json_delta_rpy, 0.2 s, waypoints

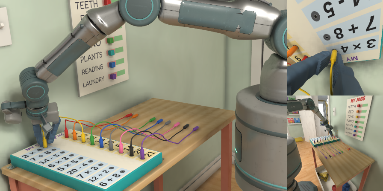R 789 25 55, 22 -40 -89, 87 49 0, 13. Base. Camera 187 1064 535, 23 -93 -29, -97 -22 -5

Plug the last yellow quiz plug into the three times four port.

{"arm": {"position": {"x": 0.6, "y": 0.8, "z": -3.7}, "rotation": {"roll": 0.1, "pitch": -0.2, "yaw": 0.0}, "grip": 0.29}, "base": {"forward": 0.2, "left": 0.0, "turn_left": 0.0}}
